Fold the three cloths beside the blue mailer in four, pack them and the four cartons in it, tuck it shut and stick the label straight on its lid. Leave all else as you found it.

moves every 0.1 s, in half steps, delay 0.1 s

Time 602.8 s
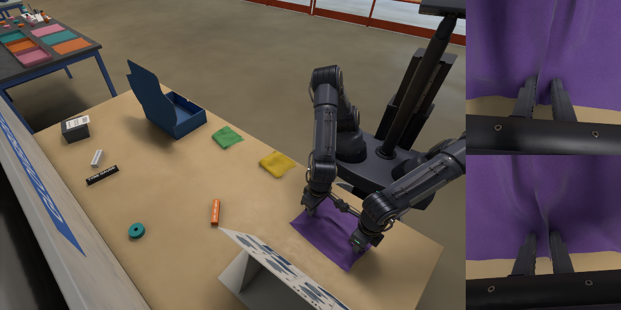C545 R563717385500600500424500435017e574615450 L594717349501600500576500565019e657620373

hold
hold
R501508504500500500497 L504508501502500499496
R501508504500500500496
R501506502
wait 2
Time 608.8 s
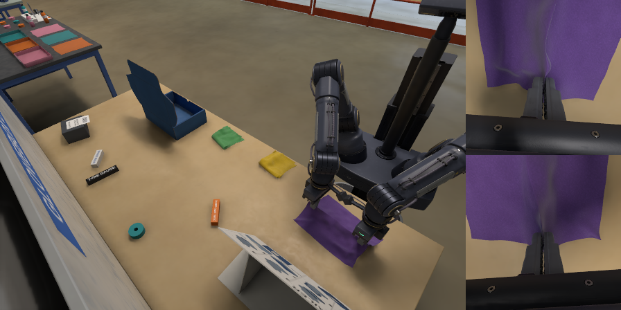C545 R564708387500600500424500435002e576612454 L595707351501600500576500564003e661616375

R507446515 L510444518
R510446518500498500500 L511446520
R513450521 L514450523500498500500
R512454523 L514454525
R512462523 L514464525
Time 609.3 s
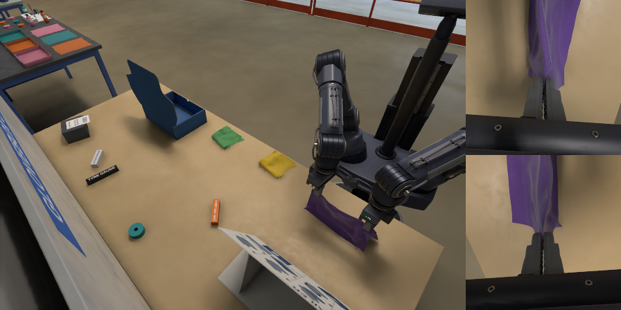C545 R566693391500600500424500435002e579608463 L598693356500600500576500566003e668611379

R512472523 L514474525
R513482527502498499500 L516484529500498500500
R514486531 L515488533
R516490535500498500500 L517490539
R515492539 L516492543500498500500
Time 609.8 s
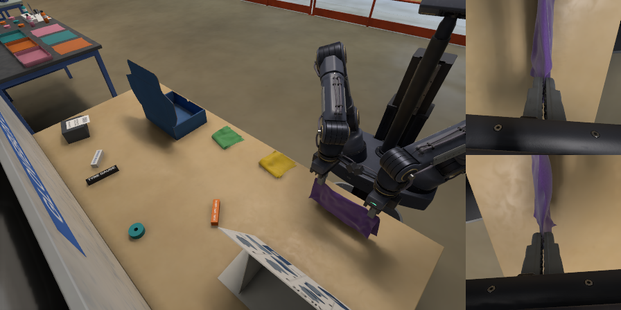C545 R570687399500600501425501434002e582605473 L602687365500600500575500566003e675607384

R515492546500498500500 L517492547
R516492549 L519492551502498499500
R519492553500498500500 L521492552
R521494550 L521494552500498500500
R521494550500498500500 L524496553
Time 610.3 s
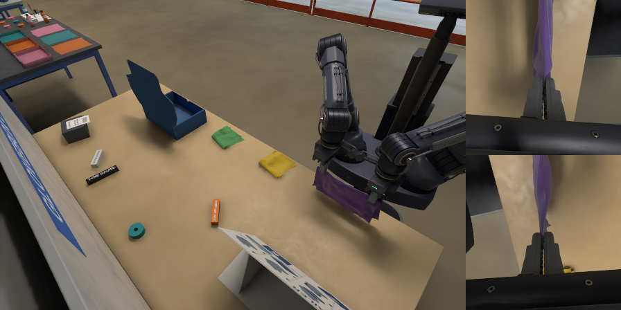C545 R574685412500600500426500432002e586603486 L607685378500600500573500568003e681604389

R523496551 L526496553
R524496549502498499500 L526498548502498499500
R527498544 L528498546
R530500539502498499500 L530500541
R531502538502498499500 L532502540501498497500
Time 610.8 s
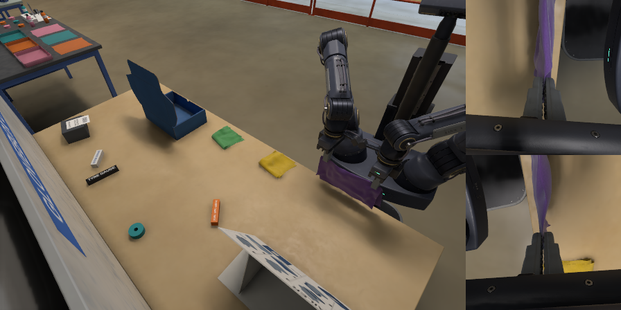C545 R580685423500600501427501431002e589603496 L613685390500600500573499569003e687602392

R530506534 L531506536
R527510531501498497500 L529510531501498497500
R525510525503498497500 L527510525
R523510520 L524510522504500499500
R520508515 L520510517
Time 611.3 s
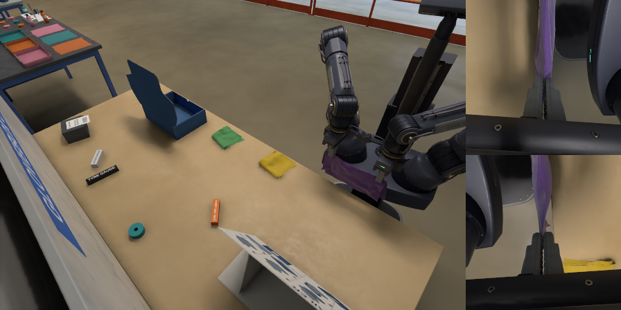C545 R588687432502600503429503430002e592604504 L621687398502600501572498570003e693601394

R515508514 L517508513
R511506509 L511504509
R506502504 L506502506
R503500503
hold
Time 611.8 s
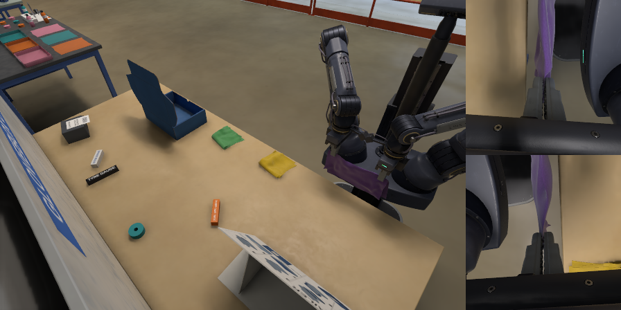C545 R591689434502600503429503430002e593604506 L624689401503600503572496570003e695601395

hold
hold
hold
hold
L500500500
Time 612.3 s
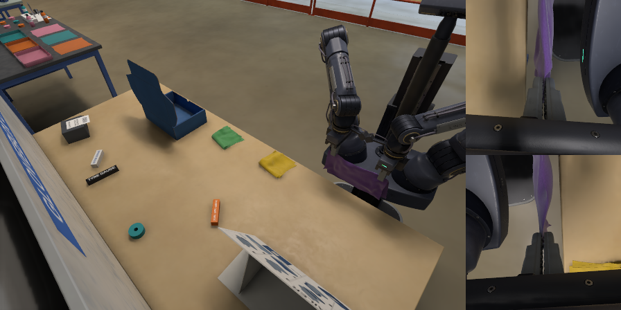C545 R591689434502600503429503430002e593604506 L624689401502600503572496570003e695601395

hold
hold
hold
hold
hold
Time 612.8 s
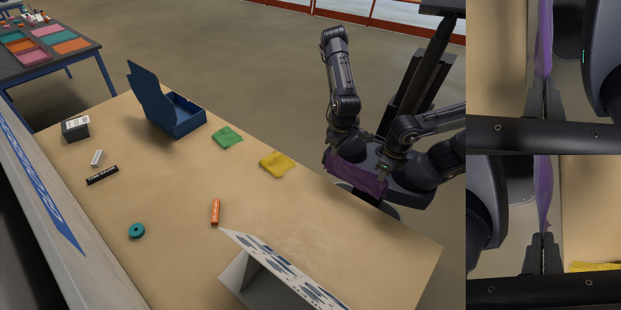C545 R591689434502600503429503430002e593604506 L624689400502600503572496570003e695601395

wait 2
R503500501 L503502501
R503504501 L503504501499500498500
R503508501501500497500 L503508501
R501512502 L501512502
R503516501 L503516501502498499500
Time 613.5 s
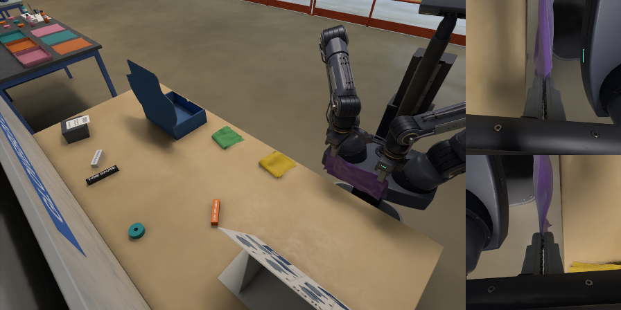C545 R591690434503600503429504430002e593604505 L624691401503600502572496570003e694601395

R503520501502500499500 L503520501
R503524501501500497500 L503524501502500499500
R503528501501500497500 L503528501501500497500
R503530503501500497500 L501528504503500497500
R503530501503500497500 L501530504503500497500
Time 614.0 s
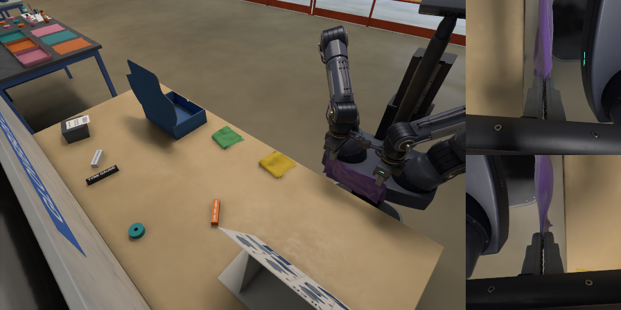C545 R591696434505600505429507430002e592603502 L624696401505600504571494570003e691602394

R501526502503500497500 L503528501503500497500
R500526500504500494500 L501526497504500494500
R494524496506500492500 L494522494508500493500
R487520487508500491500 L486520488510500492500
R483518480510500491500 L481518481510500491500
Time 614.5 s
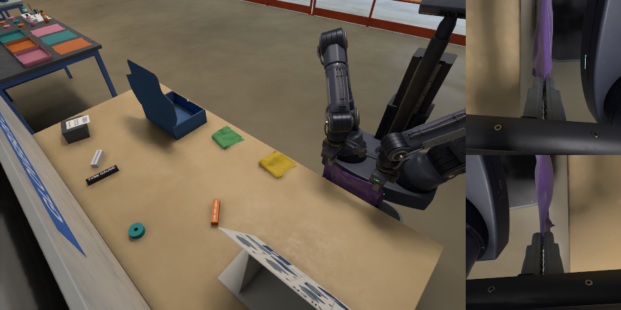C545 R591704434510599509429513431002e588603494 L624704400510599509571487570003e683603391

R480516477510500491500 L480518477510500491500
R478514478510500491500 L477516476510498491500
R478512478510500491500 L478512478508500491500
R478510478508500493500 L481508479508500491500
R479508480506500494500 L481508479506500494500
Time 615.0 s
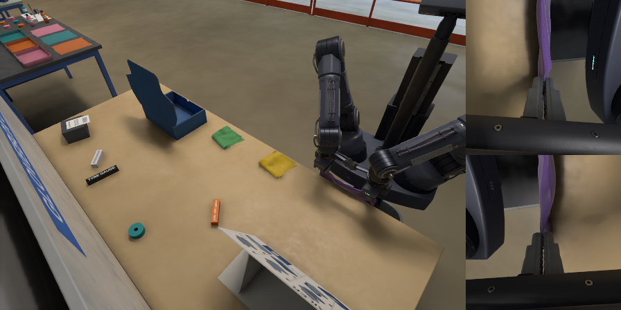C545 R584709427520596519431527433002e580605477 L617709394519596518569473568003e669609384

R481508479506500494500 L478508478506500494500e465518488
R478508478506500494500 L478508478506500494500
R478508478506500494500 L478508478506500494500
R480506477506500494500 L480506477506500494500
R478504478506500494500 L478504478506500494500
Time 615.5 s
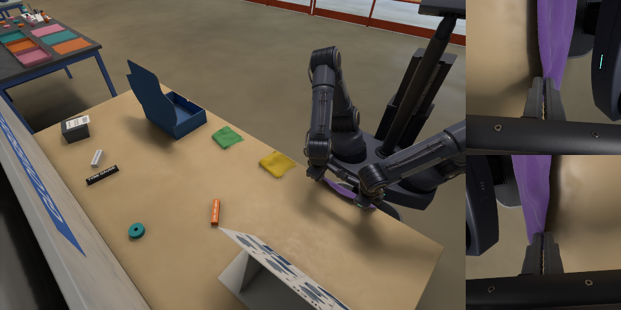C545 R578711421526593525433536435002e575609466 L610711387525594525566465566003e660614380

R478504478506500494500 L478504478506500494500
R478504478506500494500 L478504478506500494500
R478504478506500494500 L478504478506500494500
R478504478504500494500 L478504478504500494500
R478504478503500497500 L478504478503500497500
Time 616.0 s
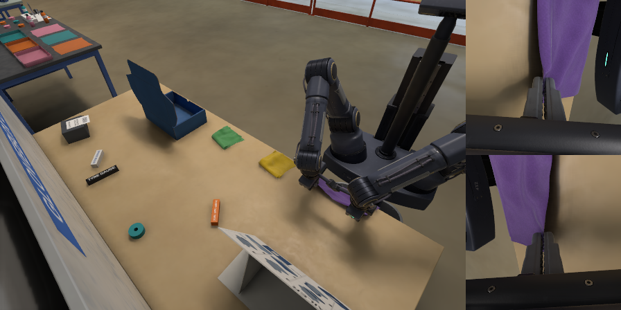C545 R572713415531590530436543437002e571614459 L604713381531590530564457564003e653620376

R477502476503500497500 L480502477503500497500
R477502476503500497500 L478502478503500497500
R477502476503500497500 L477504476
R478502478 L478504478501500497500
R481502481502500499500 L481502481503500497500
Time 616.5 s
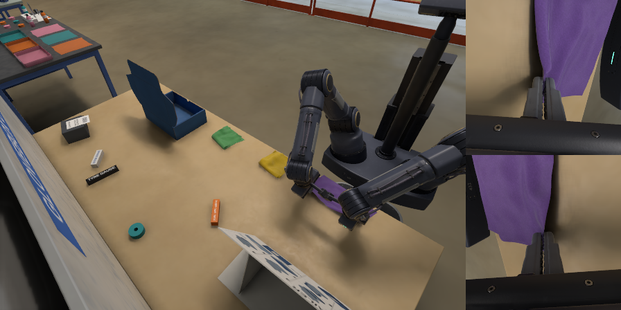C545 R564714408535588533437548439002e566621450 L597714374534588533563453562003e645628373

R482502483 L484500482
R484500484502500499500 L486500483502500499500
R488500489501500497500 L487500487
R491500490501500497500 L491500490
R493500492 L493498492501500497500
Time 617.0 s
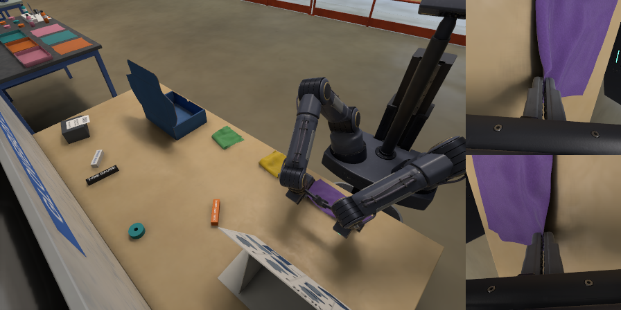C545 R559714403536587534438550439002e564625446 L592714370535587534562451561003e641633371

R496498495 L496500495
R499498498 L499500498
L500498500
hold
hold
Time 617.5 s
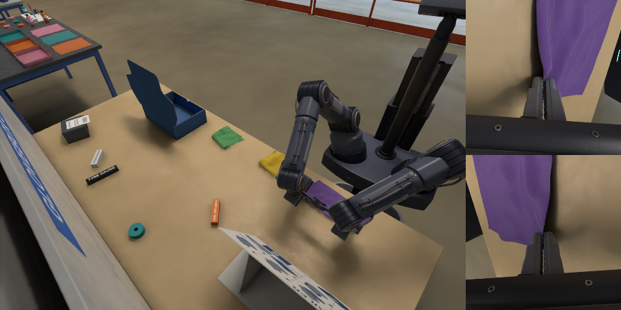C545 R558714402536587535438550439002e564625445 L591714368536586535561450561003e640635371

hold
R500500500
R500500500500500500510 L503498501499500503510
R500498500499500503505 L502498499499500503504
R502498499499500503507 L500498500499500503506
R500498500497500503500
R497498499497500503500 L500498500497500503500
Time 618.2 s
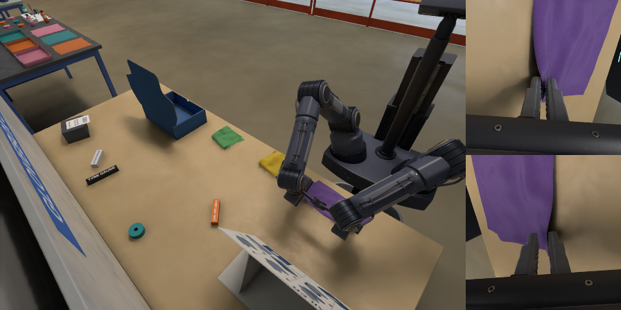C545 R558714402535587534438549439012e564625446 L591714368535587534562451561013e640634371

R497498499496500506506 L500498500495500504500
R499498498494500506515 L499498498496500506510
R499498498494500506500 L499500498496500506500
R497498497494500506500 L497500497494500506504
R496500495492500509500e511490503 L497498497494500506500
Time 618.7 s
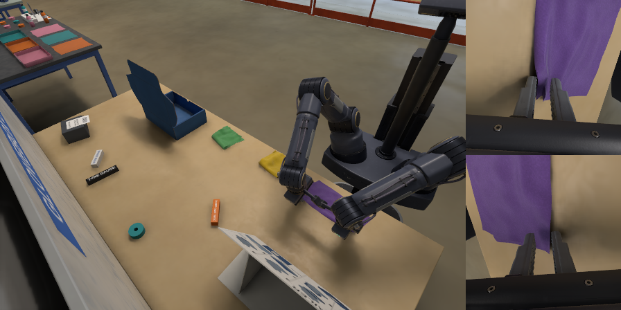C545 R557714401531590530435543437020e565623448 L590714368531590531564456563021e642632372

R497500497492500509505 L497498497494500508500
R496500495492498509500 L499500496492500509500
R494500496490500509500 L497500497492500507504
R496500495490500509500 L495500497492500507500
R494500496490500509504 L497500497492500509500
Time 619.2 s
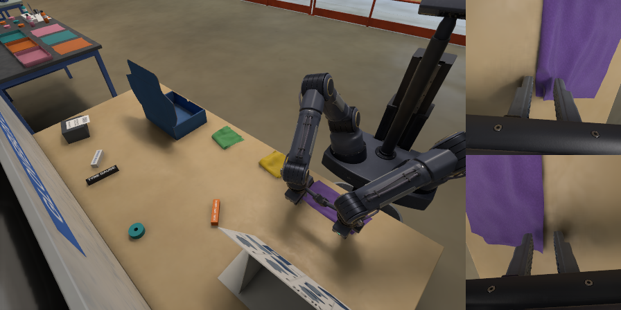C545 R556715400524594524433533434025e567620449 L589714367525593525567464565025e644629373

R494500494492500509500 L496500495492500509500
R493500492492500509500 L496500495494500506503
R490500489490500509500 L494500496494500506500
R487500487490500508500 L494500494492500509500
R487500487492500507500 L493500492492500509500
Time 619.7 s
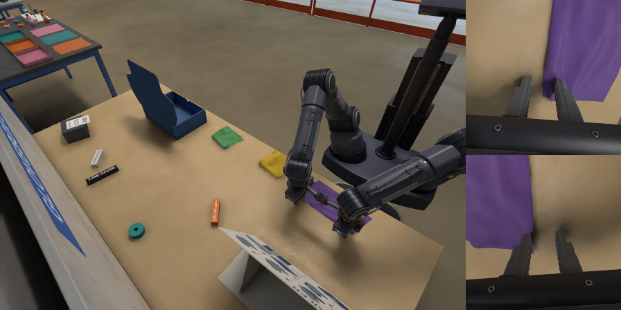C545 R553715397515598515430521431029e569618452 L587715365518597518569474568028e646626374

R487498487492500509503 L492500490492500507500
R490488489492500509500 L490498489492500507500
R493480492492500509505 L487498487492500509500
R496472493492500507500 L490498489494500508500
R496468495494500506503 L492496490494500506504
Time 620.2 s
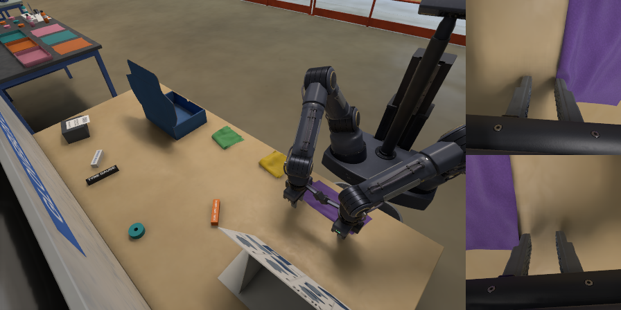C545 R550713394508599508429512430034e570616453 L585715362512599512570483569028e647625375

R499472498496504506500 L494486494494500506500
R502478499497510503503 L494476496494500506506
R503480501499512503500 L497470497494500506500
R503480501499512503503 L499470496494500506500
R504482501498512501500 L501474497
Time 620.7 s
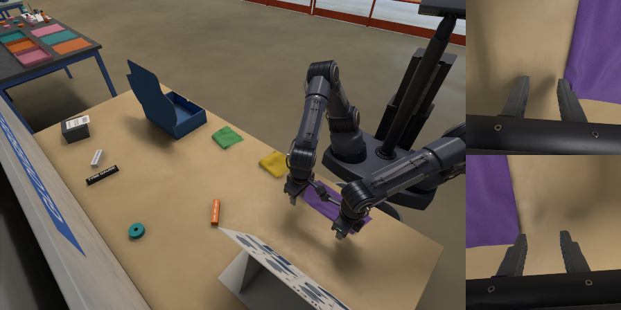C545 R549707393504600504425506434040e573613457 L583711360506600506571492570034e649622376

R507484502500512500500 L503476497
R507484502501512502500 L506478498498500501500
R507484502499512503505 L510480497497500503503
R508486504499512503500 L513480496
R509486503499512503503 L515478495
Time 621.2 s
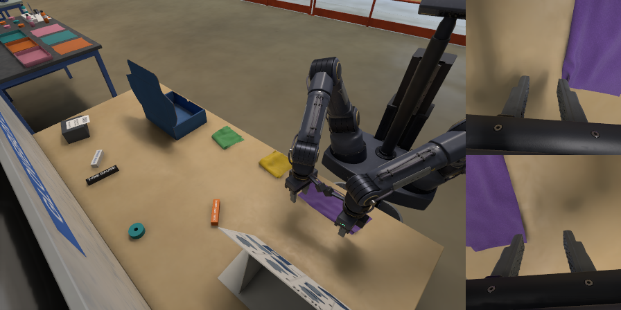C545 R551702394503600503417504444048e575611459 L584704359503600503571496570034e654619378

R510488505499512503500 L517480494498500501500
R510488505498512501503 L519482494497500503503
R513488506498512501500 L521482493
R515490506501512502500 L523484493
R515492506501510502500 L523486494498500501500
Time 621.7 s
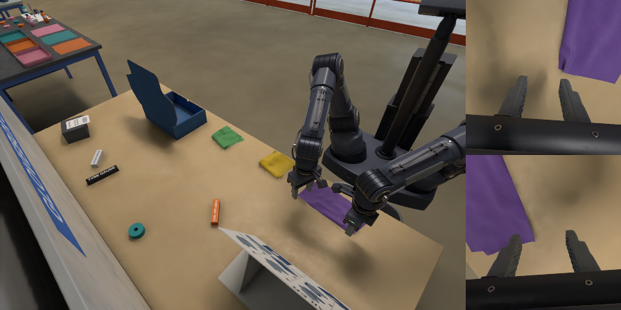C545 R553699395502600501412502453054e577609462 L588700357501600502571498570039e658616378

R513494506499510503504 L523486494
R513496508498508501500 L522488495499500503500
R513496506500508500500 L520490496
R510496505500506500500 L518492496
R510498505499506503500 L516492497
